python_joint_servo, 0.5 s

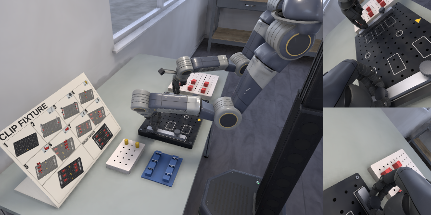R joints -25 29 -16 66 -29 -103 100, 487 -65 34, -1 -1 -100, 41 -91 0, 17, tips 9 30 124, 25 62 125, 6 63 125, -10 43 56, -22 41 51. L joints 22 31 -7 62 40 -99 -98, 491 235 34, 0 0 -100, -9 100 0, 16, tips 23 -31 124, 25 -64 126, 5 -59 124, -10 -43 56, -22 -42 51. Torso joints 725. Base. Camera 196 962 709, 28 -76 -59, -94 -35 1
right.servo_j([-0.439, 0.500, -0.281, 1.153, -0.505, -1.792, 1.749])
right.gripper.move(0.017)
right.move_thumb(0.009, 0.030, 0.124)
right.move_index(0.025, 0.062, 0.125)
right.move_middle(0.006, 0.063, 0.125)
right.move_ring(-0.010, 0.043, 0.056)
right.move_little(-0.022, 0.041, 0.051)
left.servo_j([0.392, 0.538, -0.116, 1.088, 0.701, -1.727, -1.706])
left.gripper.move(0.016)
left.move_thumb(0.023, -0.031, 0.124)
left.move_index(0.025, -0.064, 0.126)
left.move_middle(0.005, -0.059, 0.124)
left.move_ring(-0.010, -0.043, 0.056)
left.move_little(-0.022, -0.042, 0.051)
torso.move(0.725)
base.move(0.000, 0.000, 0.000)

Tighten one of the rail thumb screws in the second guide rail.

right.servo_j([-0.441, 0.505, -0.279, 1.148, -0.503, -1.795, 1.752])
right.gripper.move(0.033)
right.move_thumb(0.013, 0.022, 0.124)
right.move_index(0.024, 0.070, 0.125)
right.move_middle(0.007, 0.070, 0.125)
right.move_ring(-0.010, 0.041, 0.059)
right.move_little(-0.022, 0.041, 0.052)
left.servo_j([0.391, 0.540, -0.118, 1.083, 0.700, -1.730, -1.708])
left.gripper.move(0.033)
left.move_thumb(0.017, -0.022, 0.124)
left.move_index(0.024, -0.071, 0.126)
left.move_middle(0.006, -0.071, 0.125)
left.move_ring(-0.010, -0.041, 0.060)
left.move_little(-0.022, -0.041, 0.054)
